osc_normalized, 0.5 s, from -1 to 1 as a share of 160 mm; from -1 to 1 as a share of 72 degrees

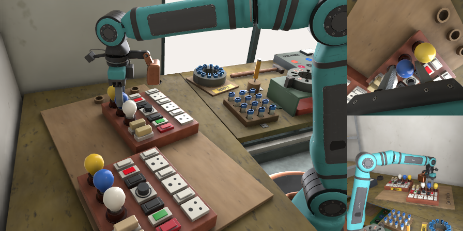R 702 -306 110, 0 0 -100, -20 -98 0, 51. Base. Camera 747 477 568, -23 -80 -56, -97 26 3

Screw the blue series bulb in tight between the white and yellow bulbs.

[0.002, 0.000, 0.420, 0.000, 0.000, 0.000, 0.08, 0.000, 0.000, 0.000]
